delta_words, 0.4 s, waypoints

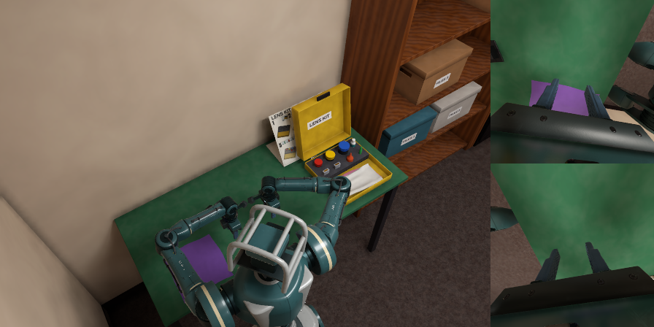R 4 1627 1059, 0 100 0, -51 0 86, 50. L -170 1627 957, -1 100 -1, 51 -1 -86, 50. Base. Camera 1764, -5 77 64, 100 7 0

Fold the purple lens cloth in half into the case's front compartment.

R right 0 L right 0 tipaway 0 B501544500
